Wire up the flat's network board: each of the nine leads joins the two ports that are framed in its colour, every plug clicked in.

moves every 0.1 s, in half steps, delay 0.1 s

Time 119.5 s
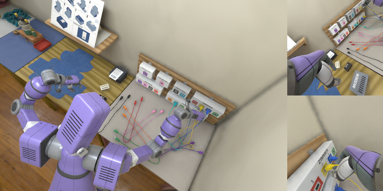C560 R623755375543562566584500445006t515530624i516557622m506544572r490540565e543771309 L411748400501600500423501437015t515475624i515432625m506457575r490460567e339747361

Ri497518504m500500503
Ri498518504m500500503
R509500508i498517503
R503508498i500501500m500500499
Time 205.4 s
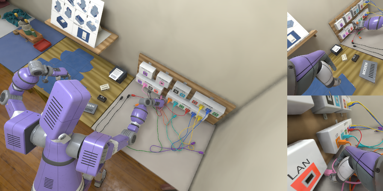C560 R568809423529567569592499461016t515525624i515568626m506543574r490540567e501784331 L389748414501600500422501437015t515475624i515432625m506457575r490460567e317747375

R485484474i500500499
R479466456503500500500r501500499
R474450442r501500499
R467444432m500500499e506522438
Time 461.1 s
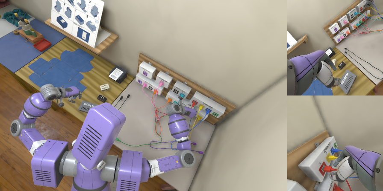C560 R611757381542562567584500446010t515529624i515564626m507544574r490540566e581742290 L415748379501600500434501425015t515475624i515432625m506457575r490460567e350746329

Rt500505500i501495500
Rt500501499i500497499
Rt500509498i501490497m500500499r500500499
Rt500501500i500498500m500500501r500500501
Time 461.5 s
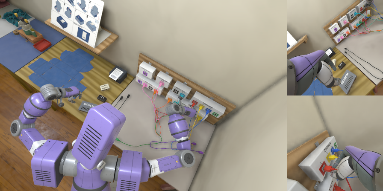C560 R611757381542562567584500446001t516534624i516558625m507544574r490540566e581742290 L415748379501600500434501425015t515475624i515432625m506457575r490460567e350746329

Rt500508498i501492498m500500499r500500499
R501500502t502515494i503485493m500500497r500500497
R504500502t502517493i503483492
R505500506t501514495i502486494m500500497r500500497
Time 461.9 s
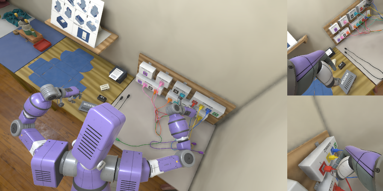C560 R611757381542562566584500446000t515537623i517554624m507544572r490540564e581742290 L415748379501600500434501425015t515475624i515432625m506457575r490460567e350746329

R504498509t502518494i503483493m500500497r500500497
R504498512t503519493i504481492m500500497
R504498512t503519493m500500497r500501497
Rt503515494i503484493m500500497r500501497
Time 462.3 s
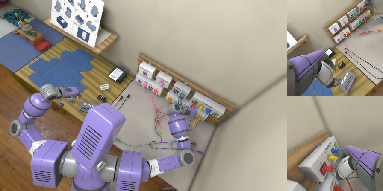C560 R612756381543562566584500446000t513538623i516555625m507544568r490541560e581742291 L415748379501600500434501425015t515475624i515432625m506457575r490460567e350746329

Rt503511496i502487495m500500497
Rt503508498i502490497m500500497r500501498
Rt502506499i501492498m500500497r500501498
Rt502505499i501493498m500501498
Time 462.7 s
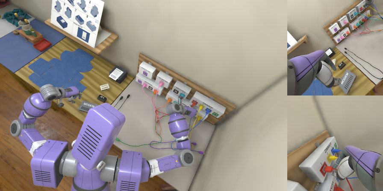C560 R612756381543562566584500446000t513538623i516555625m507544564r490542557e581742291 L415748379501600500434501425015t515475624i515432625m506457575r490460567e350746329

R503502510500500500500t502504499i501494498m500501500r500501500
Ri501495498m500500502r500500502
Rt502503500i500496499m500499503r500499503
Rt502502500i500497500m500499504r500499503
R504502512t502501500m499499504r500499503
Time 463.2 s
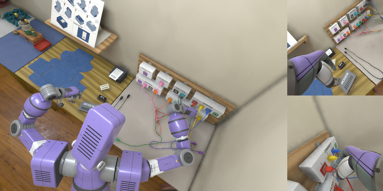C560 R612756381543562566584500445000t513537624i516556625m507544566r490542558e581742292 L415748379501600500434501425015t515475624i515432625m506457575r490460567e350746329

R505502516i501498499r500499503
R506502518m500500503r500499503
R507504520i500498499e497498510
R507504520
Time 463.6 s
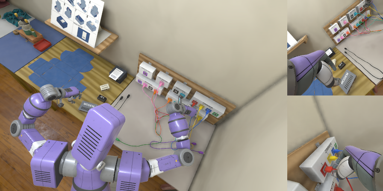C560 R612756382543562565584500445000t514536624i516556625m506544570r490541562e580742293 L415748379501600500434501425015t515475624i515432625m506457575r490460567e350746329

Rt501501500m500500501r500500501
hold
Rr500500501
Rm500500501
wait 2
Rt501505498i501493498
R504504515t502513496i502485495m500500498r500500498
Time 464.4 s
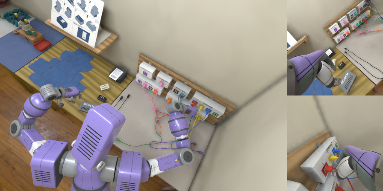C560 R613756382543562565583500445000t514537624i516556625m507544572r490541563e580742293 L415748379501600500434501425015t515475624i515432625m506457575r490460567e350746329

Rt503520492i504478491m500500497r500500497
Rt503521491i504477490m500500497
R502504509m500500497r500500497
R500502503t503520492i504478490
R500502503t502512495i502486494m499500500r500501500
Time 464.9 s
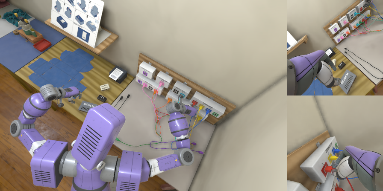C560 R613756382543562566584500445000t515538624i517555625m507544568r490541559e580742293 L415748379501600500434501425015t515475624i515432625m506457575r490460567e350746329

Rt501498499i500501498m500500504r500500504
Rt500489501i498512500m500500502r500499506
Rt500487501i498513500m500500502r500499505
Rt500489501i499513501m500500502
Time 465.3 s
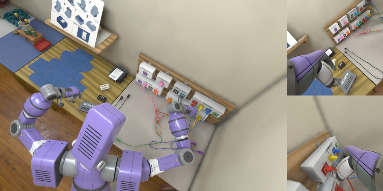C560 R612756383543562566584500446010t515529624i515565625m506544570r490540565e580742293 L415748379501600500434501425015t515475624i515432625m506457575r490460567e350746329

Rt500495500i500505500
Rt500499500i500501500m500500502
Ri500498500m500500502
hold
R499498498
R491480492
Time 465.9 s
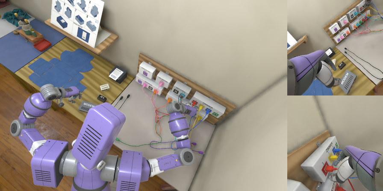C560 R612756383543562566584500446016t515525624i515569625m507544574r490540566e580742293 L415748379501600500434501425015t515475624i515432625m506457575r490460567e350746329

R481460484
R460438477500498500500
R442428476497492502500
R442438483491482504500
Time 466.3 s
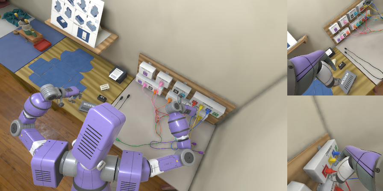C560 R608749380542562566584500446016t515525624i515568625m507544574r490540566e581740292 L415748379501600500434500425015t515475624i515432625m506457575r490460567e350746329

R451458492485472506500
R463472498483466508500
R468480501483466508500
R468484501482466506500
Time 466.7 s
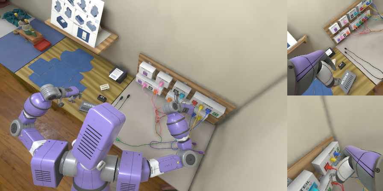C560 R596739377525570567594500465016t515525624i515568625m507544574r490540566e582736289 L415748379501600500434500425015t515475624i515432625m506457575r490460567e350746329

R465486504482464506500e504482489
R466486505481464504500
R465488506480464503500
R463490508481464502500
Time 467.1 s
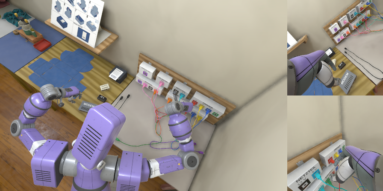C560 R589736378507579560599500489016t515525624i515568625m507544574r490540566e583733289 L415748379501600500434500425015t515475624i515432625m506457575r490460567e350746329

R464492509483466500500
R463494510482466499500
R461494512482464499500
R458496511480464497500
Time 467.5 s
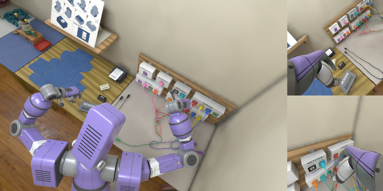C560 R580735379493587549599500514016t515525624i515568625m507544574r490540566e582733292 L415748379501600500434500425015t515475624i515432625m506457575r490460567e350746329

R458498511482464496500
R457500512481466494500
R456500515482466493500
R456502515484466492500
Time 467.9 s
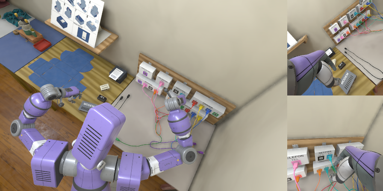C560 R571735381486593534592500539016t515525624i515568625m507544574r490540566e580733299 L415748379501600500434500425015t515475624i515432625m506457575r490460567e350746329

R456504515484466492500
R455504516484466489500
R450506517484464489500e487494532
R452508516486464488500e486492531
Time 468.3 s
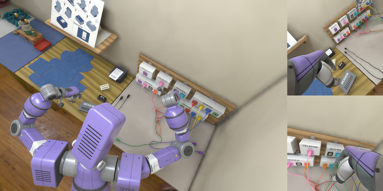C560 R563735384485597521582500558016t515525624i515568625m507544574r490540566e578732304 L415748379501600500434500425015t515475624i515432625m506457575r490460567e350746329

R455508516486466488500e484496532
R453510518488466487500e482498533
R455512516488468487500e484498529
R470506510494478492500
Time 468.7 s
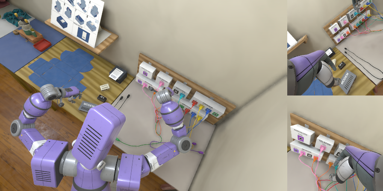C560 R553737386491599508565500576016t515525624i515568625m507544574r490540566e575732310 L415748379501600500434500425015t515475624i515432625m506457575r490460567e350746329

hold
R500500500
hold
R497502502499498498500
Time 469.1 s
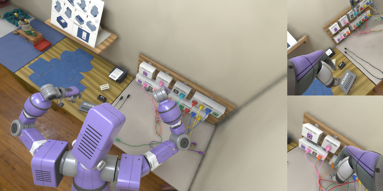C560 R550738388494600504557500582016t515525624i515568625m507544574r490540566e573731313 L415748379501600500434501425015t515475624i515432625m506457575r490460567e350747329

R480506507495486494500
R462510513493474488500
R450514517492466483500
R449516518491466482500
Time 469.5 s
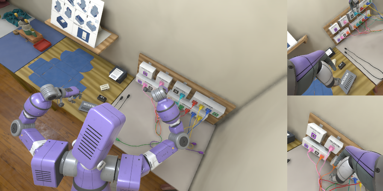C560 R545740389500600500546500589016t515525624i515568625m507544574r490540566e571732317 L415748379501600500434500425015t515475624i515432625m506457575r490460567e350747329

R452518519492466483500
R453518518494464482500
R452520516496464481500
R452520516497466482500
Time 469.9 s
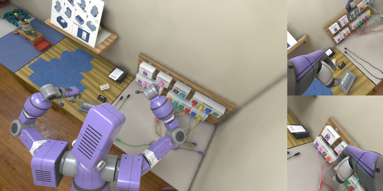C560 R535743393513599497523500597016t515525624i515568625m507544574r490540566e567732322 L415748379501600500434500425015t515475624i515432625m506457575r490460567e350747329

R453524518498466481500
R455524516500466483500
R455524516500466483500
R455526516501464482500
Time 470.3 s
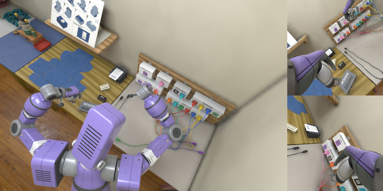C560 R526748396527596501498500600016t515525624i515568625m507544574r490540566e563734326 L415748379501600500434500425015t515475624i515432625m506457575r490460567e350747329

R458528517503464480500
R458528517504464482500e489508508
R459528516505466484500e490506507
R459530516507466482500e492508506
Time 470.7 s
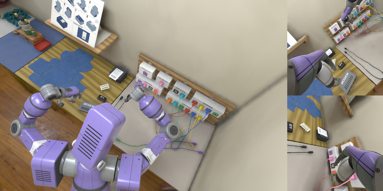C560 R517753400538592511473500596016t515525624i515568625m507544574r490540566e560735328 L415748379501600500434501425015t515475624i515432625m506457575r490460567e350746329

R461534514507466482500
R464532515510464483500
R466532515510464483500
R468532514511466484500
